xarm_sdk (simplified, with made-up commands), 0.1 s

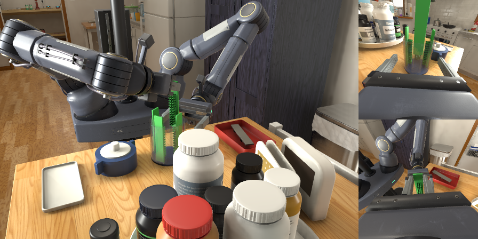R 475 17 205, -55 75 -37, 81 59 0, 25. L 450 47 75, 61 -79 -12, -79 -61 0, 110. Base. Camera 1164 -244 443, -84 35 -41, 39 92 -2
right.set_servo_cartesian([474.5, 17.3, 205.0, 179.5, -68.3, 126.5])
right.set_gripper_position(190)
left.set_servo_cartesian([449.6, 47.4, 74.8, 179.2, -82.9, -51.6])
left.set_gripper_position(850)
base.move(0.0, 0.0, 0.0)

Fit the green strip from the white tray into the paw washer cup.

right.set_servo_cartesian([473.9, 17.8, 179.2, 179.4, -68.2, 126.5])
right.set_gripper_position(1)
left.set_servo_cartesian([468.2, 21.7, 68.0, 179.6, -82.8, -51.9])
